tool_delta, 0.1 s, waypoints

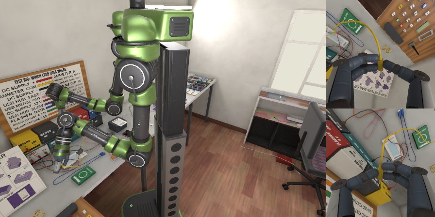R -648 656 987, 0 100 0, 45 0 -89, 5, tips 0 -12 127, 12 10 130, -12 9 130. L -464 656 567, -29 96 0, 11 3 -99, 6, tips 0 12 128, 12 -12 130, -12 -11 130. Base. Camera 1757, 1 50 86, 100 -2 0

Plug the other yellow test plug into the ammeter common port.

R502500499500499500495t500504498i500496498m500494497 L500500500500500499494t500497499i500504498m500503498 B542506536
